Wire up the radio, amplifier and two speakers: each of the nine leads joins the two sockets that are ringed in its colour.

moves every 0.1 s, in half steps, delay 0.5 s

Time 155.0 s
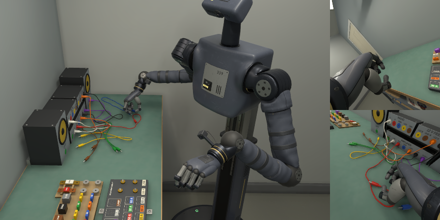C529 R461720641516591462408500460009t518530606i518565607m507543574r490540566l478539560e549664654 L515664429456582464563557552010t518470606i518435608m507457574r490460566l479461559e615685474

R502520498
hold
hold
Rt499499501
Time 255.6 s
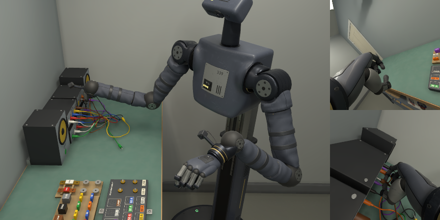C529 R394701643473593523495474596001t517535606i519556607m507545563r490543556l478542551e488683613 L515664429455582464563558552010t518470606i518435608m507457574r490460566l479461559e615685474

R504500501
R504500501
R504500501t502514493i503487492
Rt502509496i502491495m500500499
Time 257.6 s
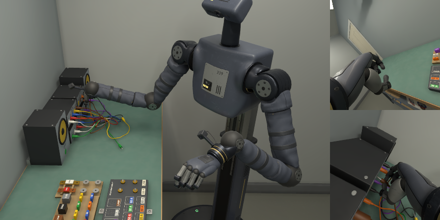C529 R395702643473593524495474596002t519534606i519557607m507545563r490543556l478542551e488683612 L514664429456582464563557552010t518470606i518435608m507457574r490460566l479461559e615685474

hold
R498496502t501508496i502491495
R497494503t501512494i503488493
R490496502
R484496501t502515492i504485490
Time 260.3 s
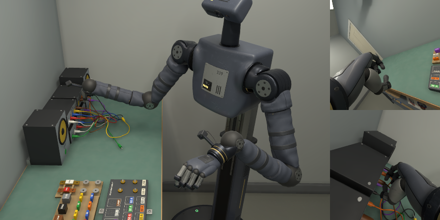C529 R396696642473593524496474597009t515529606i518563608m507545565r490542557l478541551e488683612 L514664429456582464563557552010t518470606i518435608m507457574r490460566l479461559e615685474

R586560484493568514500r500500502l500500502
R589558487495568513500m500500501l500500502
R587556485495568515500r500499501e525500437
R580552483497564515500r500499501l501500501e525500454
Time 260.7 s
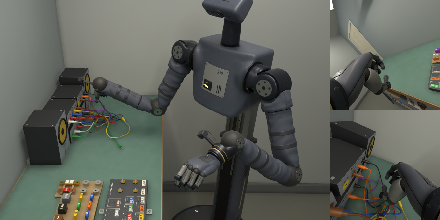C529 R418698638476594525529482594010t517530606i517565608m506544572r490541562l478539556e498689596 L515664429456582464563558552010t518470606i518435608m507457574r490460566l479461559e615685474

R565542486500552510500e523504485
R543530493502536508500r500499501l500500501e518502496
R522516497499518504500r500500501
R508504500
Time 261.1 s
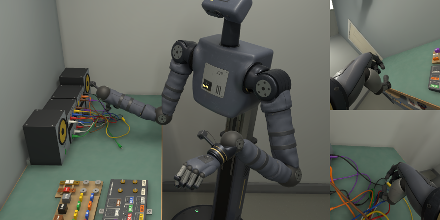C529 R437711635480593531573493568009t517530606i517565608m506543574r490541565l478539558e504690583 L515664429456582464563558552010t518470606i518435608m507457574r490460566l479461559e615685474

R500500500
hold
hold
R494512511500498500500e501504516
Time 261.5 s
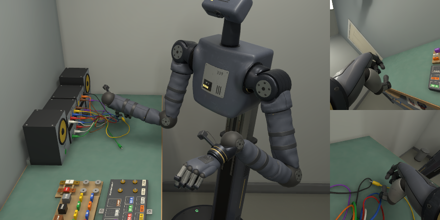C529 R449719633483591537591500541009t517530606i517565608m506543574r490540566l479539559e508691580 L514664428456582464563557552010t518470606i518435608m507457574r490460566l479461559e615685474

R490524521500494500500e500504520
R487536527500492500500e496502511
R487544527500494500500
R490542521500496500500
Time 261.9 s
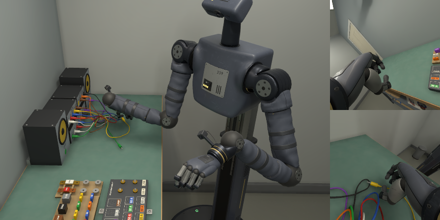C529 R450719633484591537592500539009t517530606i517565608m506543574r490540566l478539560e508691580 L514664429456582464563557552010t518470606i518435608m507457574r490460566l479461559e615684474

R494534511t501500500
R499522506
hold
hold
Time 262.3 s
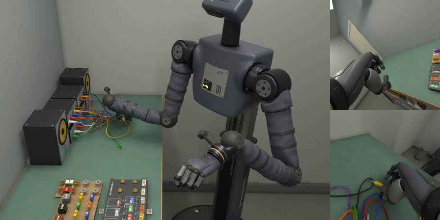C529 R448724637483591537591500542009t517530606i517565608m506543574r490540566l478539560e508691583 L515664429455582464563558552010t518470606i518435608m507457574r490460566l479461559e615685474

hold
hold
Rt501500501
R503506505i500495500
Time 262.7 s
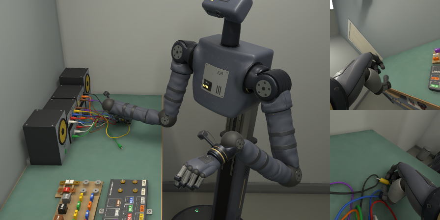C529 R446730639482591536590500544010t517529606i517565608m506543574r490540566l478539560e507691584 L515664428456582464563557552010t518470606i518435608m507457574r490460566l479461559e615685474

R505506505
R505506505
Rt500501500i501495500
Ri501495500
Ri501495500
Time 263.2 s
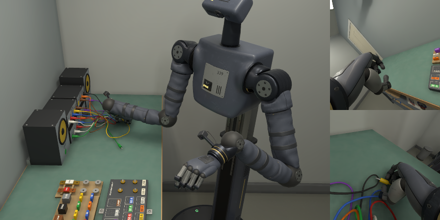C529 R446730639481591536590501544010t517529606i518565607m506543574r490540566l478539560e507691584 L515664428456582464563557552010t518470606i518435608m507457574r490460566l479461559e615685474

Ri500495500
R503502505i500495500
R503482505i500495500
R498456502502496498500t500505498i501497498r500500499
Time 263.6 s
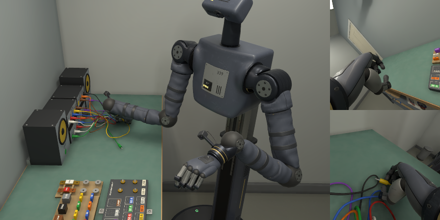C529 R446730639481591536590501544007t518528607i519558608m506543574r490540566l478539560e507691584 L515664428456582464563557552010t518470606i518435608m507457574r490460566l479461559e615685474

R481434496501478496500t501512495i502491494m500500497r500500497l501500497
R465428491503460493500t501512495i502490493
R455436489504446491500t500508496i501492495m500500497r500500497
R447450489504438489500t500509495i501490494m500500497r500500497l501500497e506504536
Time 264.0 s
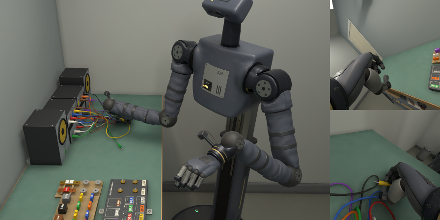C529 R447730639482591536590501544005t518529607i519554609m506543574r490540566l478539560e507691584 L515664428456582464563557552010t518470606i518435608m507457574r490460566l479461559e615685474

R440456488504434489500t500507496i501492495m500500497e507504541
R440458488506434491500i501491495m500500497r500500497l500500498e505502542
R442458488509434492500t500507495m500500497r500500497l500500498e505502544
R440458488509436494500t500509494i502489493m500500497l500500498e499498545
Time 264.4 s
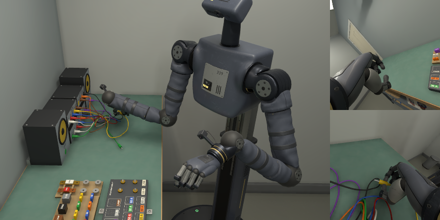C529 R440715638477592532575495566001t518533607i520554608m506543571r490540563l479539557e508692587 L514664429456582464563557552010t518470606i518435608m507457574r490460566l479461559e615685474

R422468490507448496500t500507495i502491494m500500497r499501497l500501498e473492538
R407482495505464497500e449484527
R416494498502482500500m500501498l500501499
R438502499500494500500t500509495i502489494r500501499l500501499
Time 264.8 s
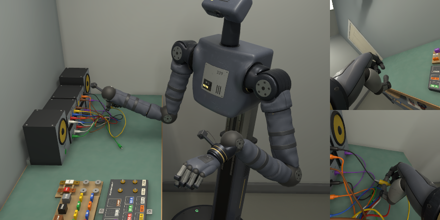C529 R427706635471593523533487593001t518533607i519555608m506543567r491540560l479539554e508692596 L514664429456582464563557552010t518470606i518435608m507457574r490460566l479461559e615685474

R469502498t501510494i503487493m500501499
R492498500t500509494i501488493m500501499r500501499l500501499
Rt500508495i500490494r500501499
Rt500506496i501491495
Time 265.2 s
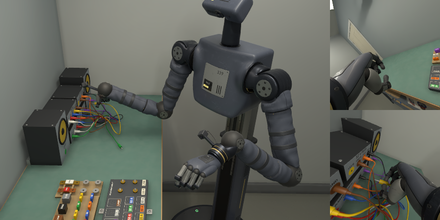C529 R409701633467593518505482598001t518533607i519555608m506544564r490541557l479540552e500689602 L514664429456582464563558552010t518470606i518435608m507457574r490460566l479461559e615685474

Rr500501499
R500502500
Rt502506496
hold
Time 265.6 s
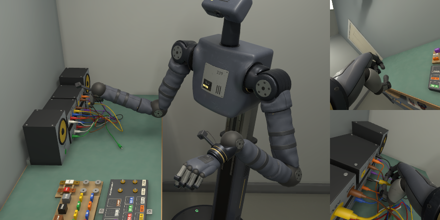C529 R405701633467593518504483598001t518533607i523554608m506545563r490542556l478542551e496688602 L515664429456582464563557552010t518470606i518435608m507457574r490460566l479461559e615685474

R488500501500506498500
R471500500499516496500
R461498500498520492500
R459498501498522492500
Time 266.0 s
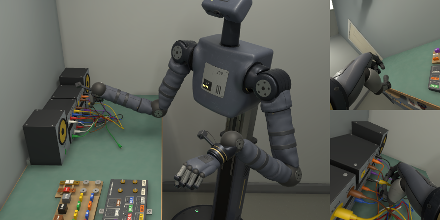C529 R405701633467593518505483598002t518533607i519555608m506545562r490543555l478542551e496688602 L514664429456582464563557552010t518470606i518435608m507457574r490460566l479461559e615685474

R469498500499516494500
R485498499
R494498501
R494498501
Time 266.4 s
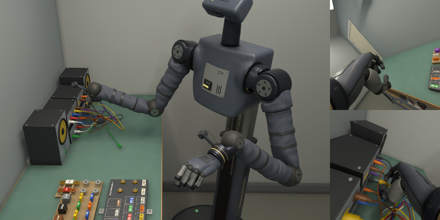C529 R400701633472594520513483598002t519533607i519555608m506545562r490543555l478542551e488685599 L515664429456582464563558552010t518470606i518435608m507457574r490460566l479461559e615685474

hold
Rt500507495i502490494
Rt500509494i502488493
Rt501511493i503487491
